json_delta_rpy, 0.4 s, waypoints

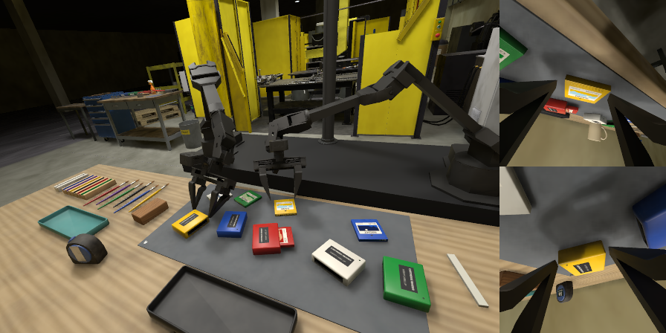R 492 -165 882, 63 -10 -77, 16 99 0, 66. L 346 9 876, 58 30 -76, -46 89 0, 66. Camera 830 245 1232, -74 -51 -43, -51 85 -13

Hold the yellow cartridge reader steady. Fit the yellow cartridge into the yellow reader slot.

{"right": {"position": {"x": 0.3, "y": 0.2, "z": -3.0}}, "left": {"position": {"x": -0.1, "y": 0.4, "z": -3.6}}}
